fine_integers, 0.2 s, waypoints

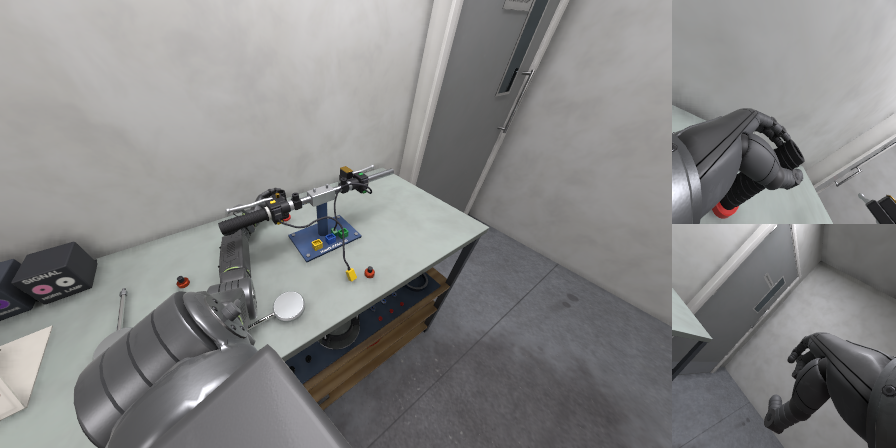R 491 -290 241, 62 16 -77, 74 19 64, 31, tips 12 9 91, 13 69 91, 5 36 62, -8 34 55, -18 32 50. L 476 684 108, 90 -40 17, -41 -91 0, 39, tips 12 -14 104, 20 -65 105, 5 -65 105, -8 -34 56, -18 -33 50. Base. Head 43 40. Camera 114 59 550, 56 53 -64, 69 -73 0
49064,-28997,24110,16020,20738,7514,3149,1241,884,9128,1273,6942,9135,507,3644,6185,-839,3388,5543,-1811,3241,4986,47613,68416,10754,17979,-3860,21432,3886,1248,-1368,10424,1982,-6530,10538,537,-6499,10531,-805,-3404,5569,-1781,-3267,5013,0,0,0,7580,6952

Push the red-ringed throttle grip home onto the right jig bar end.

48984,-28972,24147,16020,20738,7515,3136,1252,878,9127,1272,6956,9138,508,3645,6195,-840,3388,5545,-1768,3249,4940,47684,68362,10709,17978,-3857,21433,1536,1251,-1885,10425,1981,-5708,10539,536,-5685,10534,-806,-3405,5580,-1735,-3264,4944,-24,25,-10,7577,6953
